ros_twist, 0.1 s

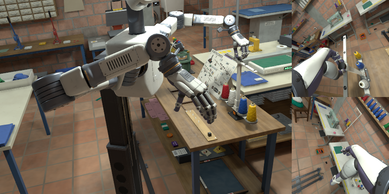R 358 -419 561, 0 -1 -100, 96 -29 0, 96, tips 15 -12 123, 21 106 124, 4 106 125, -13 107 122, -28 104 102. L 488 539 412, 0 0 -100, -78 63 0, 20, tips 15 -30 124, 24 -65 125, 5 -65 125, -10 -41 57, -21 -40 52. Base. Camera 471 -1135 976, -31 84 -44, 95 30 -10

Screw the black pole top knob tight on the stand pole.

right_twist: {linear: {x: 0.000, y: 0.000, z: 0.000}, angular: {x: 0.00, y: 0.00, z: 0.00}}
right_gripper: {position: 0.096}
right_thumb: {thumb_x: 0.000, thumb_y: 0.000, thumb_z: 0.000}
right_index: {index_x: 0.000, index_y: 0.000, index_z: 0.000}
right_middle: {middle_x: 0.000, middle_y: 0.000, middle_z: 0.000}
right_ring: {ring_x: 0.000, ring_y: 0.000, ring_z: 0.000}
right_little: {little_x: 0.000, little_y: 0.000, little_z: 0.000}
left_twist: {linear: {x: 0.003, y: -0.003, z: 0.001}, angular: {x: 0.01, y: -0.01, z: -0.06}}
left_gripper: {position: 0.005}
left_thumb: {thumb_x: 0.000, thumb_y: 0.000, thumb_z: 0.000}
left_index: {index_x: 0.000, index_y: 0.000, index_z: 0.000}
left_middle: {middle_x: 0.000, middle_y: 0.000, middle_z: 0.000}
left_ring: {ring_x: 0.000, ring_y: 0.000, ring_z: 0.000}
left_little: {little_x: 0.000, little_y: 0.000, little_z: 0.000}
cmd_vel: {linear: {x: 0.000, y: 0.000}, angular: {z: 0.00}}
